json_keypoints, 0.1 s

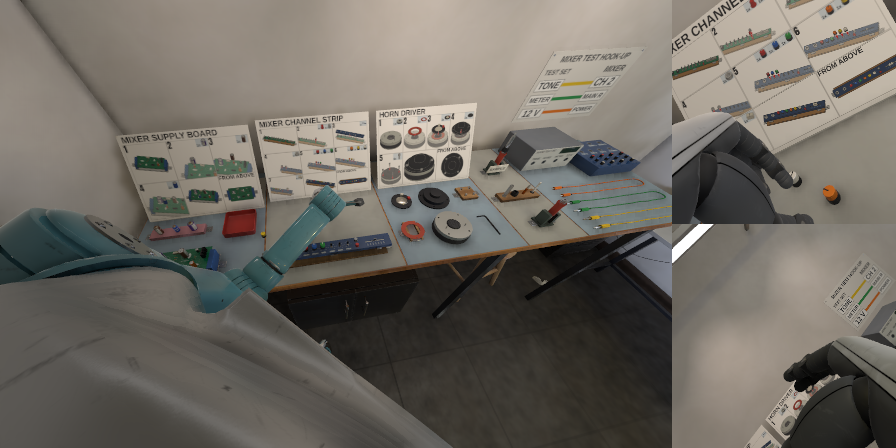R 438 -300 449, 0 100 10, 100 0 2, 96, tips 15 -12 123, 21 106 124, 4 106 125. L 505 367 88, 22 3 -98, -51 -85 -14, 16, tips 15 -25 124, 15 -69 125, 6 -43 74. Base. Head 35 50. Camera 97 44 640, 53 37 -77, 57 -82 0
{"right": {"points": [438.4, -419.3, 436.8, 380.3, -299.8, 447.3, 496.2, -300.0, 450.1], "thumb": [15.0, -12.0, 123.1], "index": [21.2, 105.6, 124.2], "middle": [4.0, 106.3, 125.3]}, "left": {"points": [479.2, 363.4, 205.5, 496.3, 351.9, 85.9, 514.6, 382.6, 91.0], "thumb": [14.7, -24.9, 124.2], "index": [15.3, -68.7, 125.0], "middle": [6.3, -43.3, 74.2]}, "base": [0.0, 0.0, 0.000], "head": [0.611, 0.872]}

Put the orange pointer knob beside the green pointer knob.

{"right": {"points": [438.4, -419.3, 436.6, 380.3, -299.8, 447.1, 496.3, -299.9, 449.8]}, "left": {"points": [530.3, 382.7, 182.8, 531.0, 367.4, 62.4, 545.0, 400.8, 63.7], "thumb": [14.8, -25.3, 124.0], "index": [15.2, -68.3, 125.0], "middle": [6.5, -43.1, 73.5]}, "head": [0.612, 0.872]}
